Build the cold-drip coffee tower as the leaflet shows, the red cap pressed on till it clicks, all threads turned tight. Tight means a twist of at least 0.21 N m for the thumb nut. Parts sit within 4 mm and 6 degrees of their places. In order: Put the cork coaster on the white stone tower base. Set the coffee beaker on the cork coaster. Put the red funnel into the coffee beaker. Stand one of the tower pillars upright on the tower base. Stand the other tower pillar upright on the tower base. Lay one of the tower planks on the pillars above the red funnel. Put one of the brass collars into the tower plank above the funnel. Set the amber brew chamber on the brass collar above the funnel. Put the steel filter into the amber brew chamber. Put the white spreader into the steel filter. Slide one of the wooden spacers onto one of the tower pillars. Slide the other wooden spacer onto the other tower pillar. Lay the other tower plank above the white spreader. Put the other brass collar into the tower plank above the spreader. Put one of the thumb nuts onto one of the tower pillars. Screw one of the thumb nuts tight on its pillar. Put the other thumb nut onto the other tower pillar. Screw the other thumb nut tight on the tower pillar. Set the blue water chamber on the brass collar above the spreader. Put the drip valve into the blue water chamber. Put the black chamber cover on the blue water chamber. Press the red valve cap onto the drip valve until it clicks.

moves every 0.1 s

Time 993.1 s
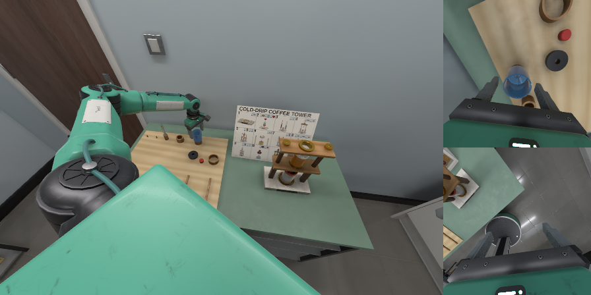C549 R628585266500600499578500438110e649540175 L462664418500600500439500421080e402569356 E538549

hold
hold
hold
hold
L500498500500500500471
hold
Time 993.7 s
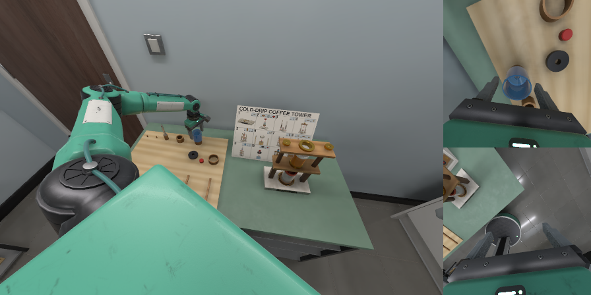C549 R628585266500600500578500438110e649540175 L462664418500600500439500421068e403570356 E538549

L500499499
hold
hold
hold
L500488499
L500476498
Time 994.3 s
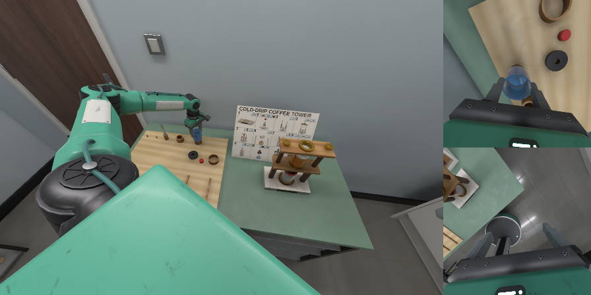C549 R628585266500600499578500438110e649540175 L463661418500600500439500421057e402569356 E538549

L502464497
L506457494
L518456489
L529462483500500500500e503490503
L538468478e510493507
